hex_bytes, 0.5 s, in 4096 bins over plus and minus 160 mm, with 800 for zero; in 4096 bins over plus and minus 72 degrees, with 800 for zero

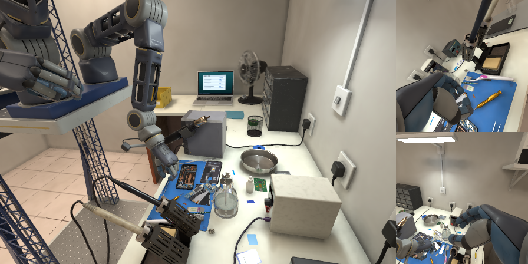R -230 72 324, 27 69 67, 95 -9 -29, 24, tips 13 21 105, 20 58 105, 5 58 105, -9 34 55. L -126 417 495, -2 100 -9, -81 4 59, 6, tips 15 -27 91, 15 -53 91, 5 -37 62, -9 -33 55. Camera 516, -3 45 89, 100 6 0

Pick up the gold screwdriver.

7FD8007FE800800800B4280080080080080080080080080080080080085776E96D7CC7918BBEF8800800800800800800800800800800800800
